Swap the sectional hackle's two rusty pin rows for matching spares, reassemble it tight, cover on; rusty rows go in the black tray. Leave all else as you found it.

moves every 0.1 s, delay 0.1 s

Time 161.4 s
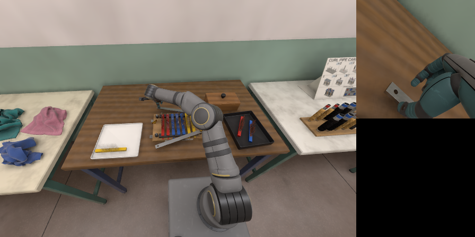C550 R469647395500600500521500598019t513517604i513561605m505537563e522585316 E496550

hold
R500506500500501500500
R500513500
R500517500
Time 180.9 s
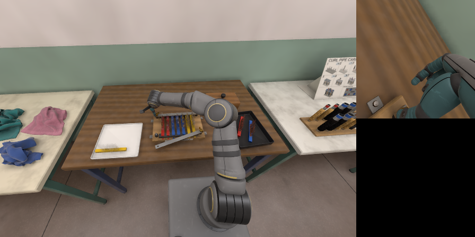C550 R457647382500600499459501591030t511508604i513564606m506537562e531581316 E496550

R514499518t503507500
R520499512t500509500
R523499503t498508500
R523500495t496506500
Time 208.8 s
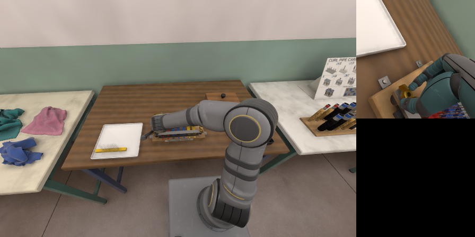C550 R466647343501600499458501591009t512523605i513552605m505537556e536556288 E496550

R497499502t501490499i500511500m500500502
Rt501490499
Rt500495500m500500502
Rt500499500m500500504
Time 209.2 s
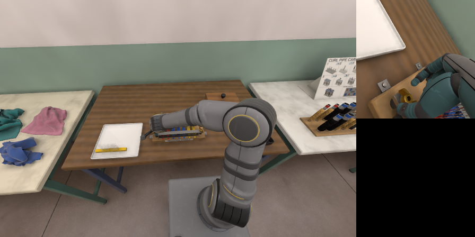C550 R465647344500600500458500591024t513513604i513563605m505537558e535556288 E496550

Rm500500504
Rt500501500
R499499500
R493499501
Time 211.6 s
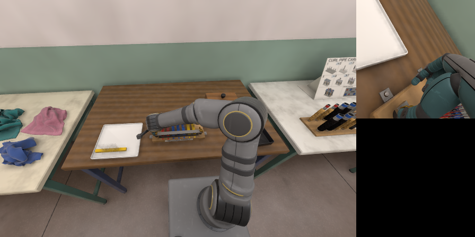C550 R460647346500600500458500591028t510509604i513563605m505537562e534559294 E496550

R503499523t505505500
R512500520t503507500e509505508
R518500515t501508500
R522500506t498508500
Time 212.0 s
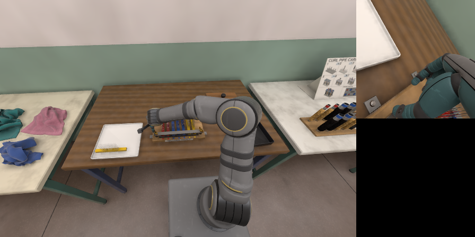C550 R462647352500600500458500591025t517512604i513563605m505537562e536561297 E496550

R524500498t496506500
R521500489t495504500
R515501483t494500500
R506501479t495498500
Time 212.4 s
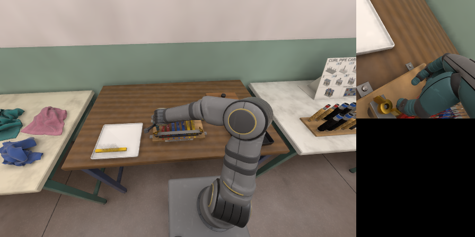C550 R469647350500600500458500591016t515521604i513563605m505537562e538558291 E496550

R498501478t496495500
R489500481t497494500
R482500487t499493500
R479500497t501494500
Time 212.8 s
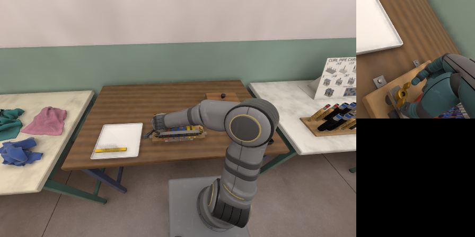C550 R466647344500600500458500591020t508517604i513563605m505537562e536556288 E496550

R479500505t503495501
R483499513t505497501
R488499519t506500501
R497499522t506503500e502511517
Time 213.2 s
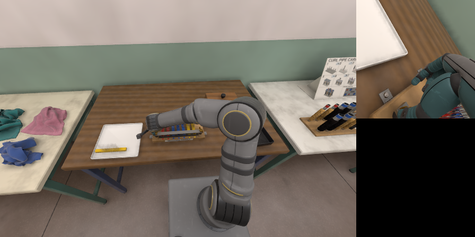C550 R460647347500600500458500591029t510508605i513563605m505537562e534559294 E496550

R505500522t505506500e506509513
R515500518t503507500
R520500512t500508499
R523500503t498508499
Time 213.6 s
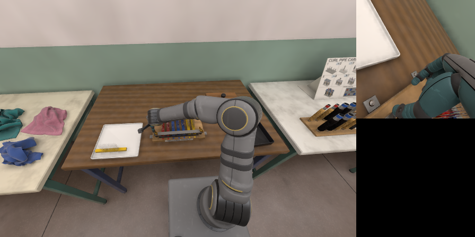C550 R463647353500600500458500591025t518512605i513563605m505537562e536561297 E496550

R523500495t495506499
R519500487t494503500
R513501481t493499500
R503501479t495496501
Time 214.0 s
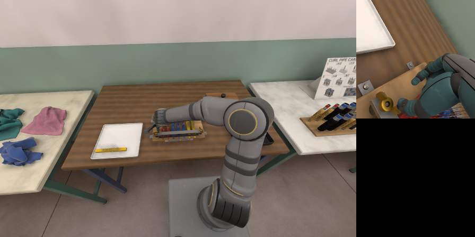C550 R469647349500600500458500591016t514522604i513563605m505537562e538558291 E496550

R495501480t496494501
R486500484t498493501
R481500490t500493501
R479499499t502494500
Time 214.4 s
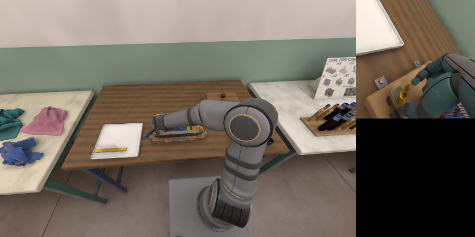C550 R465647344500600500458500591021t508516604i513563605m505537562e535556289 E496550

R480500507t504496500
R485499515t505499500
R491500520t506502500e499513520
R500499523t506504500e504510516
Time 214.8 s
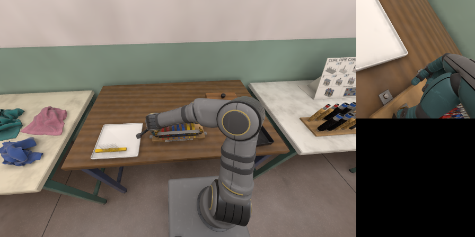C550 R460647347500600500458500591029t511509604i513563605m505537562e534560295 E496550

R509500522t504506500
R516499516t502508500
R521500509t499509500
R523500500
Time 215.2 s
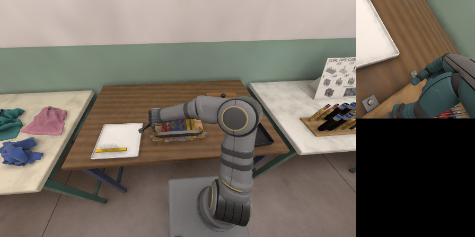C550 R463647353500600500458500591023t518514605i513563605m505537562e536561297 E496550

R523500493t495505499
R517501485
R510501480t494499500
R500501478t495495501
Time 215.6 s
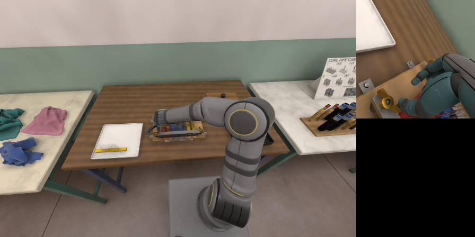C550 R469648349500600500458500591015t514522603i513563605m505537562e538557291 E496550

R492500480t496493501
R484500486t498493501
R480500494t500493500
R481500502t502494500
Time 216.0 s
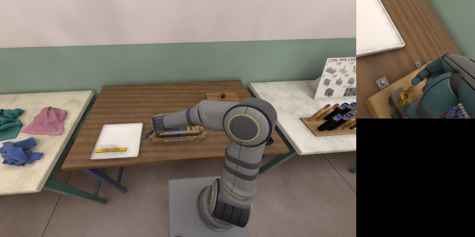C550 R465648344500600500458500591022t508516604i513563605m505537562e535557290 E496550

R484500508t504496500
R489499512t506499501e499510517
R493499514t507502501
R498499514t506505500
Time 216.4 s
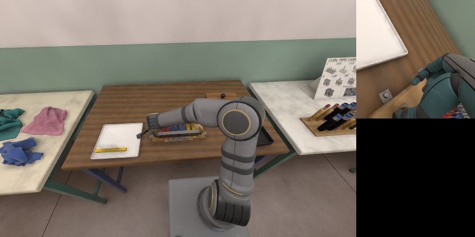C550 R460648347500600500458500591030t510507605i513563605m505537562e534560295 E496550

R501500513t506508500
R503499511t504510500
R504499509t502512499
R504499507t500514499
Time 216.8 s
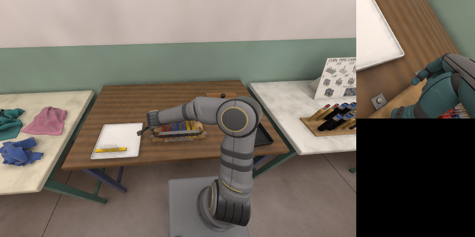C550 R461648350500600500458500591031t517506605i513563605m505537562e535561297 E496550

Rt498515499
R502500505500501500500t497516499
Rt496517498
Rt495518498
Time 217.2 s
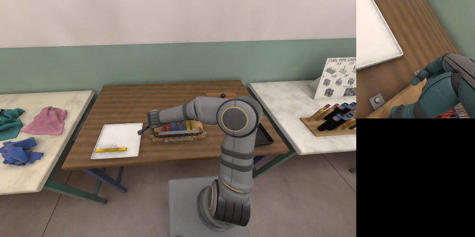C550 R461648350500600499458501591029t517509605i513563605m505537562e535561297 E496550

Rt495519497
Rt495519497
Rt494519497
Rt494518497
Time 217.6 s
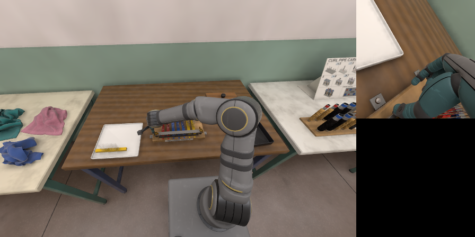C550 R461648350500600499459501591025t516513605i513563605m505537562e535561297 E496550

Rt493518497
Rt493517496
Rt493517496
Rt493516496
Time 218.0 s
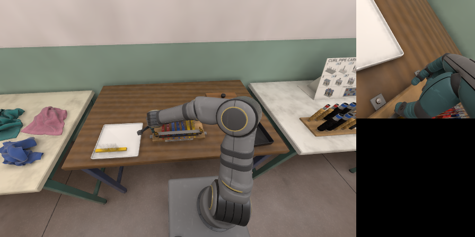C550 R461648350500600499459501591022t515516604i513563605m505537562e535561297 E496550

Rt492516496
Rt492515496
hold
Rt492514497
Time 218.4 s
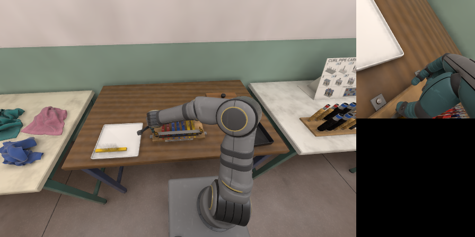C550 R461648350500600499459501591021t514517604i513563605m505537562e535561297 E496550

R504497505
R502487501t491513497
R502474497
R508461500
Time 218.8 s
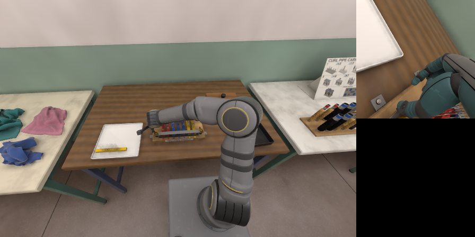C550 R460645349500600500459500591014t513524603i513563605m505537562e535560295 E496550

R518456506t493503498e518488477
R525464512500503500500t503491502e519491481
R531476516500506500500t506487503e516494485
R540488520500512500500t506489502e512495486
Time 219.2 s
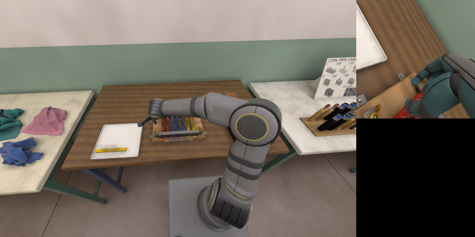C550 R467632352500600500461500592016t509521604i513563605m505537562e541556288 E496550

R549495525500516500500
R556499529500520500500
R559500531500521500500
R559500531500521500500
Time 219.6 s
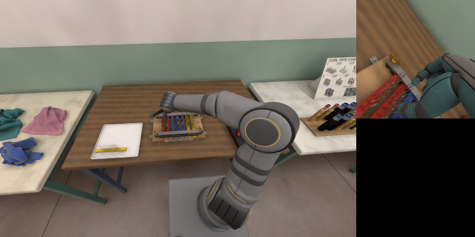C550 R485631361500600500482500598022t512516604i513563605m505537562e543555284 E496550

R560499530500521500500
R560499530500521499500e509503503
R559500530500521499500e511505507
R556500529500521499500e512506510
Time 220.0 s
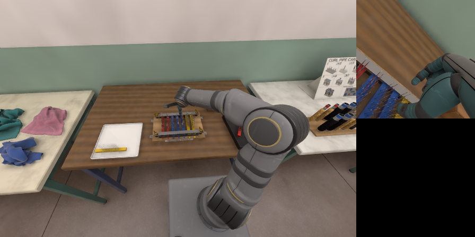C550 R505631371500600500507500600022t513515604i513563605m505537562e546555284 E496550

R553501528500519500500
R548506526500514500500
R544514526500509500500
R538520526
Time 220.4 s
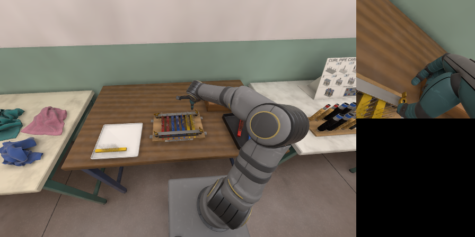C550 R522633381499600499525501597022t513515604i513563605m505537562e551558288 E496550

R533524525
R525524519
R517524513
R509523506
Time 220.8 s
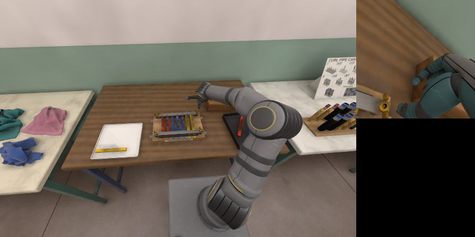C550 R532641388500600499526501596022t513515604i513563605m505537562e555563295 E496550

R503522502
R500516494e501501502
R497508487e499496495
R492502485e496493492
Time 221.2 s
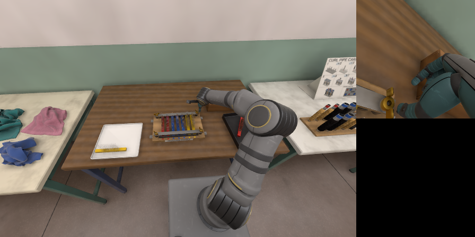C550 R532647386500600500526501596022t513515604i513563605m505537562e555565296 E496550

R485500488e493494495
R480500496e492499502
R479500503t502498501e493503508
R482500511500501500500e495508513
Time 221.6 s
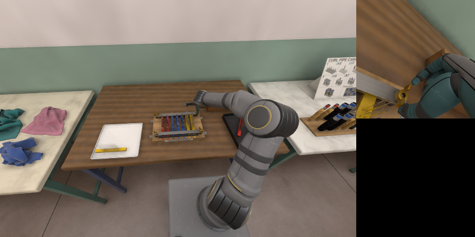C550 R527647384500600500526500596022t511516604i513563605m505537562e553563296 E496550

R487500517
R495500520t504500500
R503500521
R511500518t504504500
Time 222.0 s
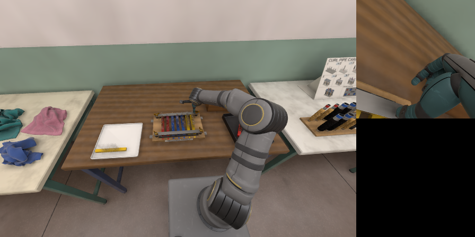C550 R524647390500600499527501596027t513510605i513563605m505537562e552567301 E496550

R517500514
R521500506t501507500
R522499499
R519500490t498506499
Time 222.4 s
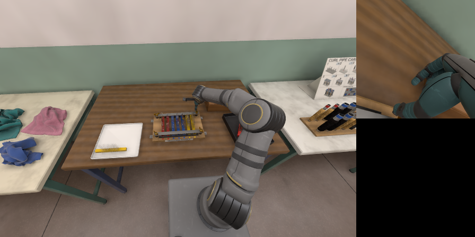C550 R530647393500600500527500596023t517514605i513563605m505537562e554568301 E496550

R515500484t496504499
R507500480t495502499
R500500478t494499500e499488485
R491500481t495497500e497491489
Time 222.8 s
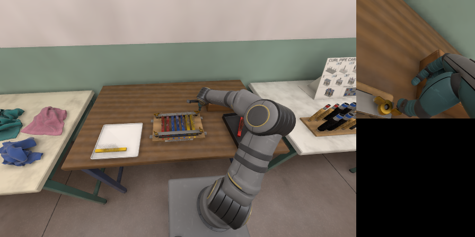C550 R533647387500600500527500596017t514521604i513563605m505537562e555565296 E496550

R485501485t496495501
R480500494t498494501
R478500501t500493501
R481500509t502494500
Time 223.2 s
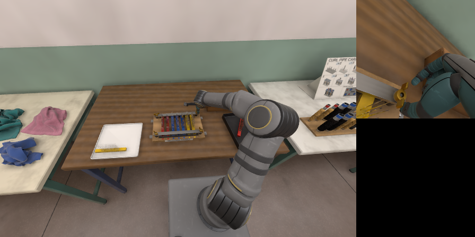C550 R527647384500600500527500596020t509517604i513563605m505537562e553563296 E496550

R485500515t503495500
R493500520t504497500
R500500522t506500500
R509500520
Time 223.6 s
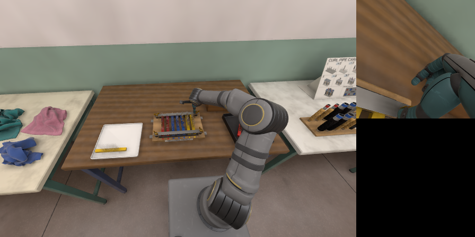C550 R524647390500600499527501596029t510509604i513563605m505537562e552567301 E496550

R516500515t505505500
R520500508t503507500
R522500500t501508500
R520500492t499508500
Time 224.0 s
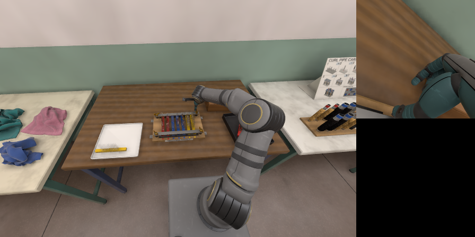C550 R529648393500600500527500596026t517512604i513563605m505537562e554569301 E496550

R517500485t497507500e507491486
R510500481t495505500e504489484
R502500478t493501500e500488485
R493500480t493498500
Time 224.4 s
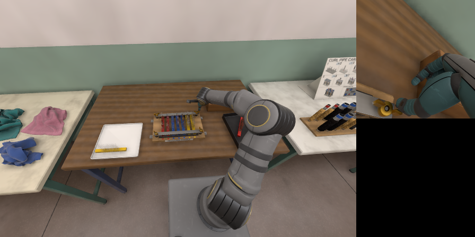C550 R533648388500600500527500596016t515521604i513563605m505537562e555565297 E496550

R485500484t495495500
R481500492t497494500
R479500500t499493501
R482500508t501493501
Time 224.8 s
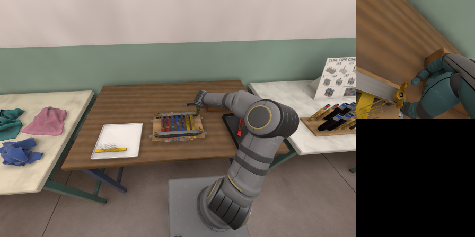C550 R528648384500600500527500596019t508518604i513563605m505537562e553563296 E496550

R486500513t503494501
R493500515t505496500
R497500515t506499500
R502500513t507502500
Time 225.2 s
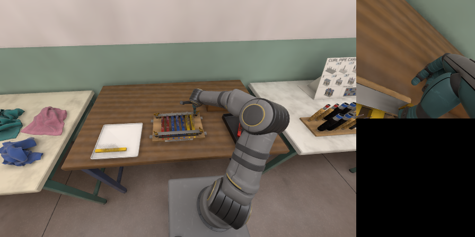C550 R524648388500600499527501596029t508508604i513563605m505537562e552566300 E496550

R504500512t507505500
R506500510t507508500
R506499508t506510500
R505499506t505513500
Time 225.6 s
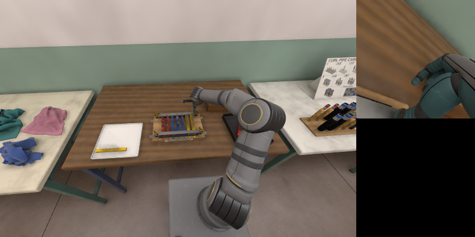C550 R526648391500600499527501596032t514505605i513563605m505537562e553568302 E496550

Rt503515499
Rt501516499
R503500503t500517498
Rt500518498
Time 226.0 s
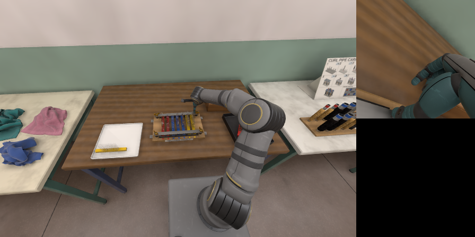C550 R526648391500600499527501596029t516508605i513563605m505537562e553568302 E496550

Rt499518498
Rt499519498
Rt498519497
Rt498519497
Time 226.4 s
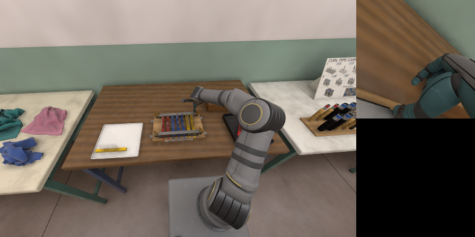C550 R526648391500600499527501596026t516511605i513563605m505537562e553568302 E496550

Rt497519497
hold
Rt497519497
Rt497519496
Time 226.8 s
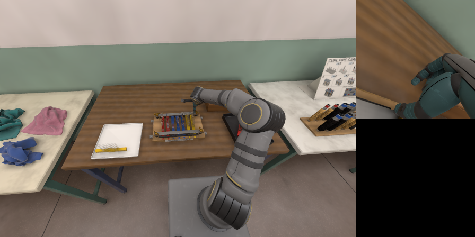C550 R526648391500600499527501596024t515514605i513563605m505537562e553568302 E496550

R504498503t496518496
R501488497t496518496
R499477487
R505475470t496516496e499475466
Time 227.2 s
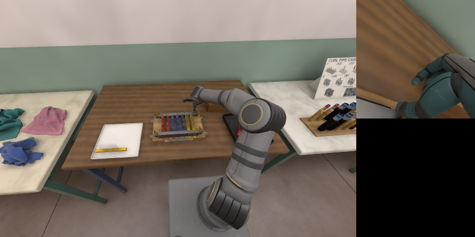C550 R525645389500600500527500596015t515522604i513563605m505537562e552566299 E496550

R513483452t495509497e497469452
R519493440t500492502e488466442
R520497436t502486503e474467437
R518499444t502486503e465474444
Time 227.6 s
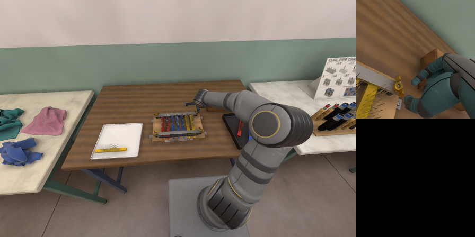C550 R530640372499600501527500596014t511524603i513563605m505537562e548555281 E496550

R514501456
R511503466498500500500
R510504473499500500500
R509507477
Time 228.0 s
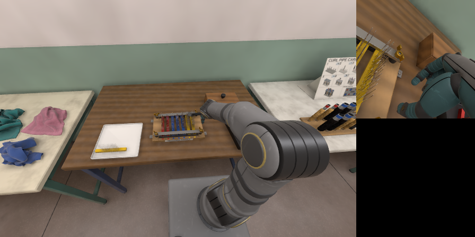C550 R534641358500600499527501596022t512516604i513563605m505537562e533550267 E496550

R507512484
R505518491500500500500
R502518493
R499512489
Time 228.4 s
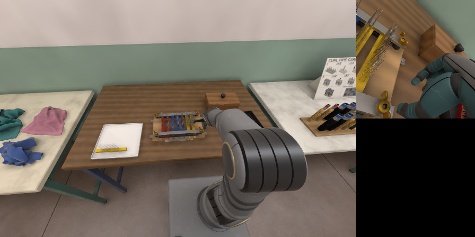C550 R536646353500600500527500596022t512516604i513563605m505537562e528550266 E496550

R493504486
R487500487
R482500493t501498500
R480500500
